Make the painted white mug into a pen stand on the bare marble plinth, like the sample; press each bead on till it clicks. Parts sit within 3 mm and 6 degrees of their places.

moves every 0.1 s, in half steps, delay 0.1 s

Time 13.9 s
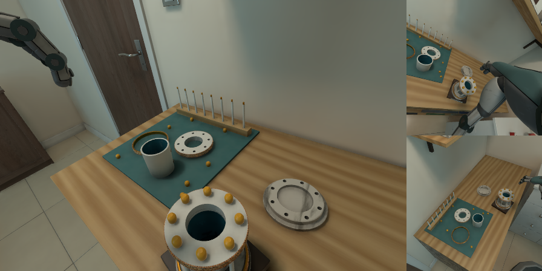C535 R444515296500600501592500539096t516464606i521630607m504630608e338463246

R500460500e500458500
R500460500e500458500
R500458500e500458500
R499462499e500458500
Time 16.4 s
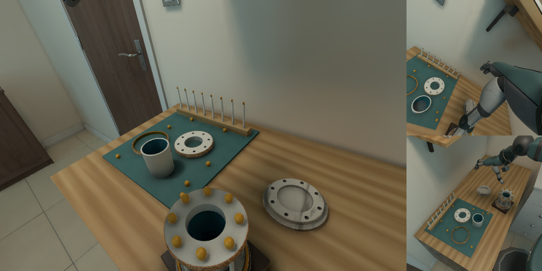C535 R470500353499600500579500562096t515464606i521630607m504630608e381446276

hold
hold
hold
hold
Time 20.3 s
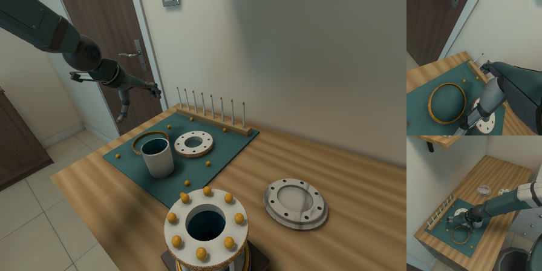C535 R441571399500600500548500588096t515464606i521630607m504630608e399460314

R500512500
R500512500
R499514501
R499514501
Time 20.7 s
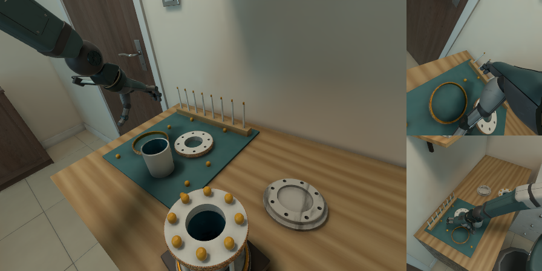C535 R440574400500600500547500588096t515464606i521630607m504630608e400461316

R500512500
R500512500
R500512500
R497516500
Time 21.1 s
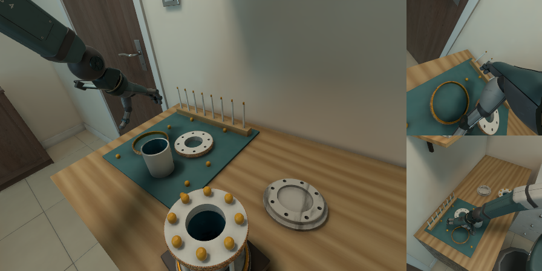C535 R440577400500600500547500588096t515464606i521630607m504630608e400462318

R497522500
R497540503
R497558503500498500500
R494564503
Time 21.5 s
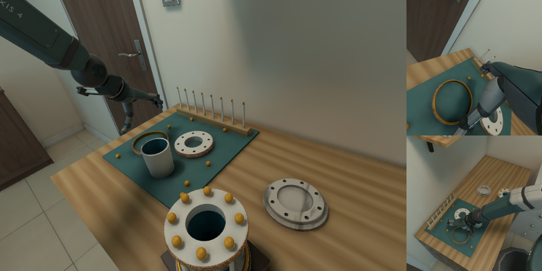C535 R440584400500600500547500588096t515464606i521630607m504630608e403466322

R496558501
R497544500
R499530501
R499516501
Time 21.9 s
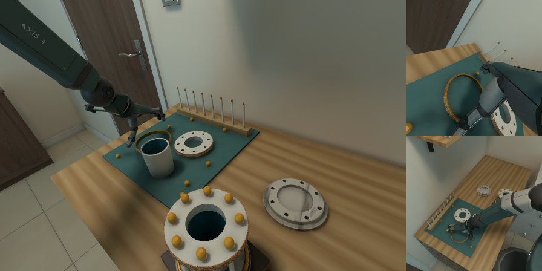C535 R439594400500600500547500588096t515464606i521630607m504630608e405471327

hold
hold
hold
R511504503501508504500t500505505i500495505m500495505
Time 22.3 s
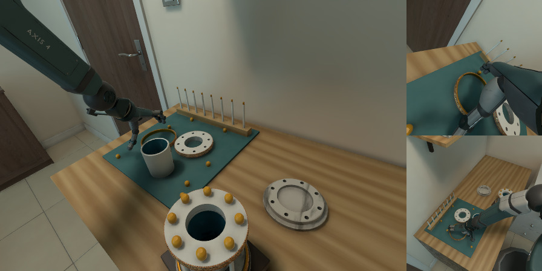C535 R439596401500600500547500588096t515464606i521630607m504630608e405472328

R524506508504516507500
R529508511507520510500i500495504m500495504
R528508509507520510500t500502501i500497502m500499501
R522514506504514507500t500508505i500492504m500496501
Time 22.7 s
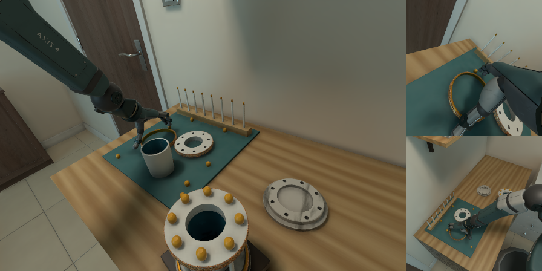C535 R443598403494600504556500583096t515468611i521625612m504625613e407474329

R515522505504510504500t500501501i500499501m500499500
R507524502t500504502i500496502m500497501
R503520500t500497498i500503498m500501500
R501510499
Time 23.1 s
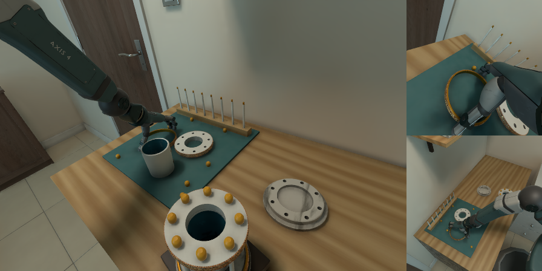C535 R446602403492599506561500579096t515472613i521620614m504623614e410478331

hold
hold
R500500500
Rt500503502i500496504m500495504
Rt500509506i500490508m500490508
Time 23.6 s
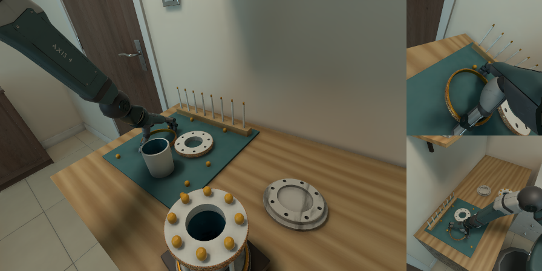C535 R446603403492599507561500579096t515470612i521623612m504624613e410479331

Rt500504504i500499500m501500500
Rt500505503i500497501m500498500
R500500500
R500484500t500504501
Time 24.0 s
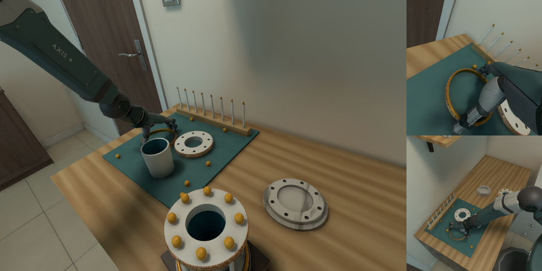C535 R446603403492599507561500579096t515476617i521618616m504620616e410479331

R500466500t500504501i500497501m500498501
R500442500t500505502i500496502m500498502
R501422499t500505502i500496502m500497502
R507406493500502500500t500505502i500496502m500497501
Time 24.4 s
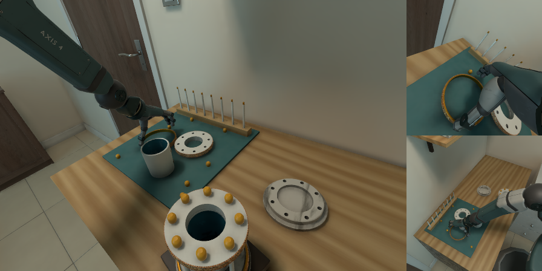C535 R446594403492599507561500579096t515481618i521615618m504617618e408474328

R517398486500504500500t500497500i500500502m500497503
R539410471499510501500t500497499i500502499m500501500
R559432455499514501500t500505502i500497501m500498501
R546466464500510500500t500500499i500497501m500499500
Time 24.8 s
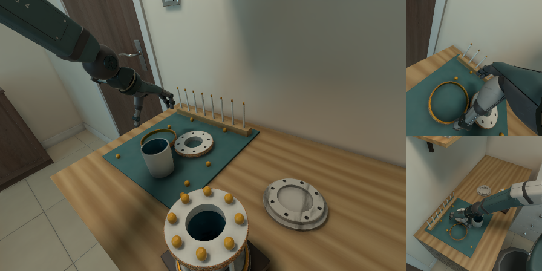C535 R452574399492599507566500575096t515481619i521614619m504615620e404464317

R519490485t500505501i500495503m500497501
Rt500499500i500503499m500501500
R500500500t500504502i500500499m500499500
R493514504t500500501i500503498m500502499
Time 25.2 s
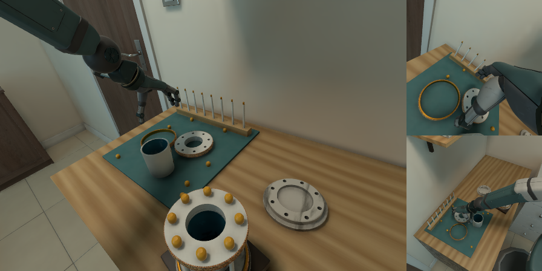C535 R456572395493599507568500573096t515485621i521612620m504614620e405462314

R484534512500496500500t500490496i500509494m500509494
R474560522500494500500t499480489i500516489m500515490
R467578529500492500500t500481487i500515489m500514490
R467580526500492500500t499488490
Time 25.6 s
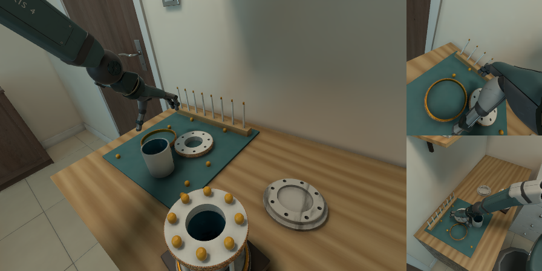C535 R452581399492599507565500576096t515472615i521624612m504625613e406465318

R471568522500492500500t500495494
R478552515m500501499
R486538511500496500500
R494522506
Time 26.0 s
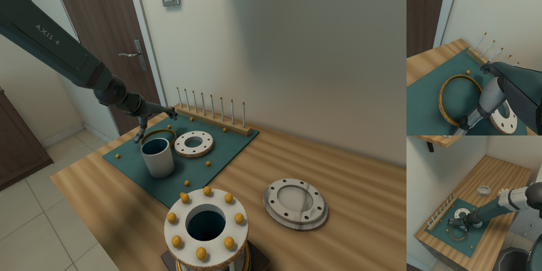C535 R446594403492599506562500579096t515464607i521630607m504630608e408473327

R499508501
R499502499
hold
R500500500
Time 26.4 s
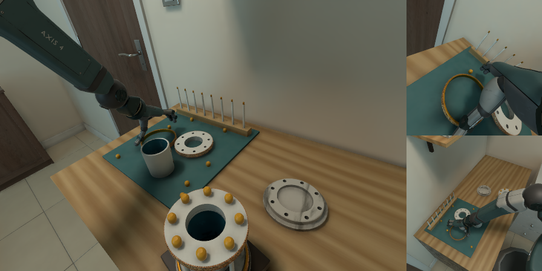C535 R446596403492599506561500579096t515464606i521630607m504630608e408475329

hold
Rt500501501i500499501m500498501
R500510500t500505505i500495505m500495505
R500526500
R501532499t500503503i500499500m500499500
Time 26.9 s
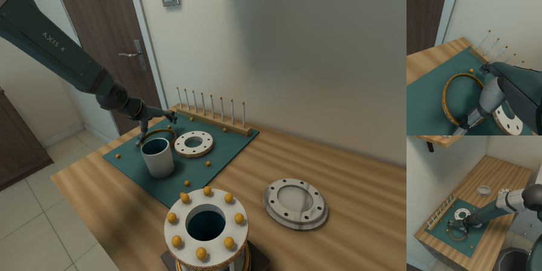C535 R446598403492599506561500579096t515467609i521627610m504627611e409475329

R501526499503502500500t500503502i500497501m500498500
R501516499t500501501i500498501m500498501
R500506500500500500500t500501500m500499501
Rt500505503i500496503m500497502
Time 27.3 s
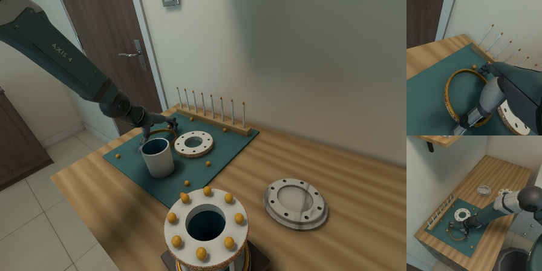C535 R446603403492599507562500579096t515469612i521624612m504625613e410479331

Rt500510505i500492504m500495502
Rt500497498i500501500m500500501
Rt500501502i500492507m500490508
Rt500498500i500503499m500501500
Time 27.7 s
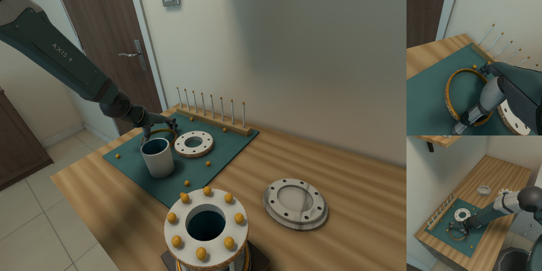C535 R446603403492599506562500579096t515473614i521621614m504622615e410479331

Rt500506503i500496501m500498500
Rt500512505i500493502m500496501
Rt500513505i500491504m500494502
hold
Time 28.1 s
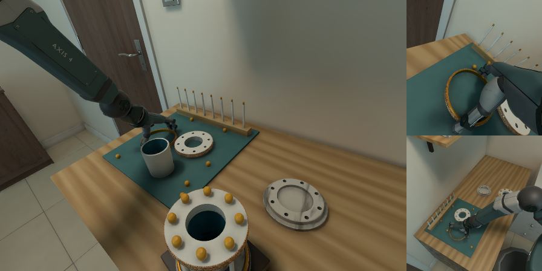C535 R446603403492599507562500579096t515478617i521617617m504618617e410479331

Ri500491504m500496502
hold
Rt501509503i499490504m500496502
Rt501510504m500495502
hold
R500492500
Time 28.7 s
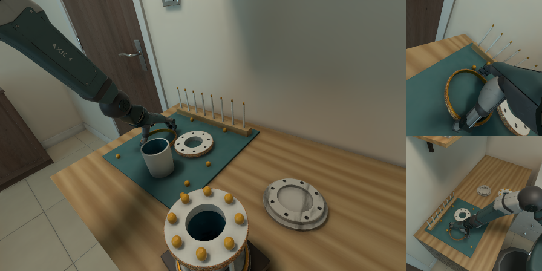C535 R446603403492599507562499579096t515479618i521616618m504617618e410479331

R500478500
R500454500t500512504i499490504
R500432500
R503414497
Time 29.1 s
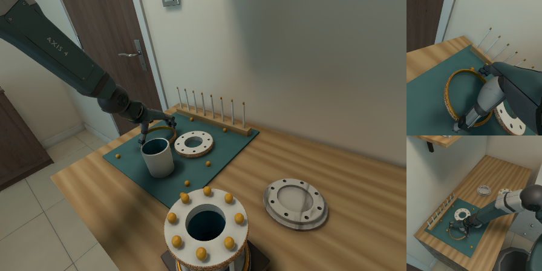C535 R446598403492599507562500579096t516479618i521615618m504615619e409475329

R509402492500502500500
R523406481500506500500
R542420469500510500500
R561448453499516501500
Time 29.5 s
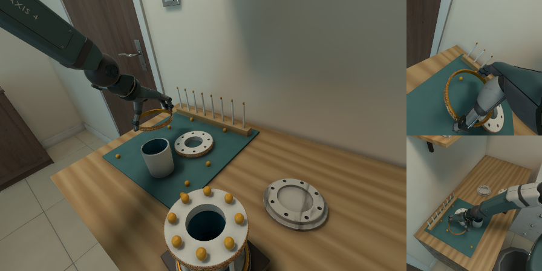C535 R448578401492599507563499577096t515479618i521615618m504615619e404465319

R577476441499520501500
R585498436500520500500
R587512434500520500500
R588518433500520500500
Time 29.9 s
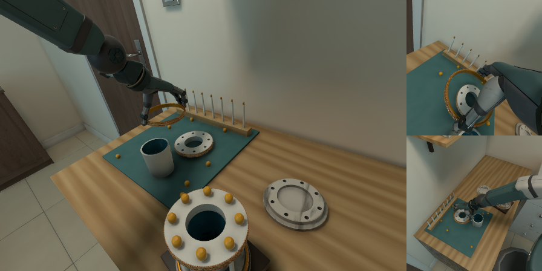C535 R463572390493599508573500568096t515479618i521615618m504615619e407461311

R589518432500520500500
R589518432500520500500
R588520430500520500500
R587520432500520500500
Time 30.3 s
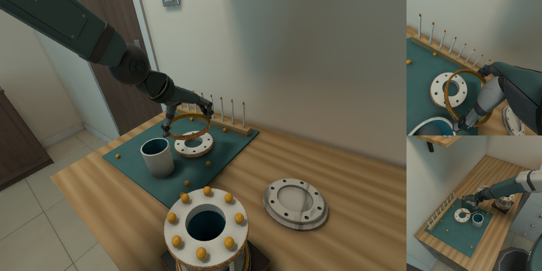C535 R481575376494599509583500556096t515479618i521615618m504615619e415463308

R587518432500520500500t499513504i500490504m501497501
R588518430499520499500
R588518430500518497500
R587520432500518497500
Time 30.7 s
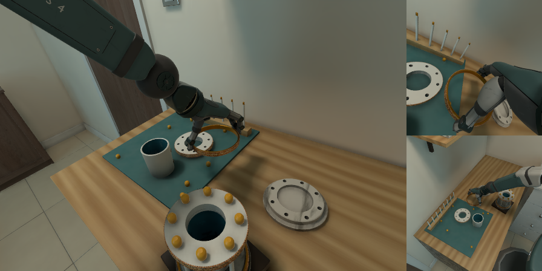C535 R499580361495599510590501543096t515480618i521616618m504616619e424467305

R587518432500518500500
R587518432500518500500
R587520432500518500500
R582524433500516500500
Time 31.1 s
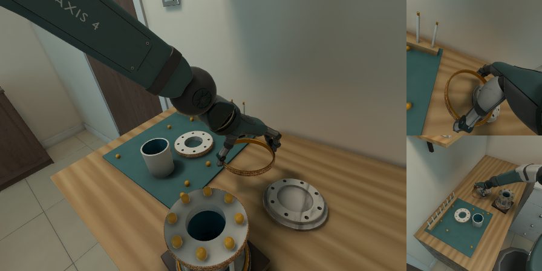C535 R517584347496599510595500530096t515480618i522616618m504616619e433474301

R579526436500514497500
R568530444500512497500t501512504m500497501
R552536456500510500500
R533534471500506500500
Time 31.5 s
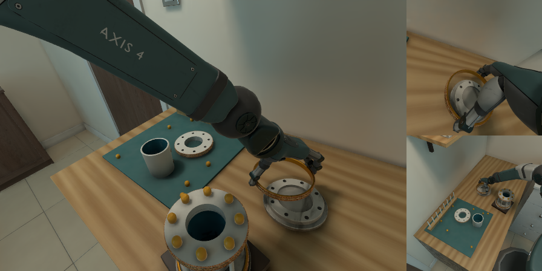C535 R534589334498599510598500520096t515480618i522616618m504616619e442482296

R519530485
R507520493
hold
hold
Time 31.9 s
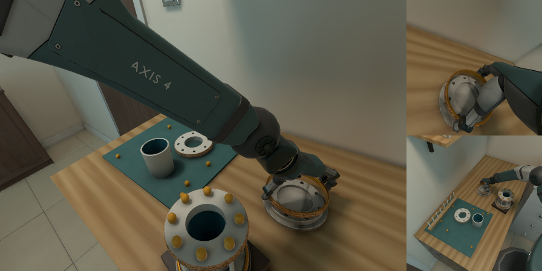C535 R539596330498599510599500517096t515480618i522616618m504616619e447488295

R499502499501502499500
R499510499503502497500
R497518497503504497500
R499520499
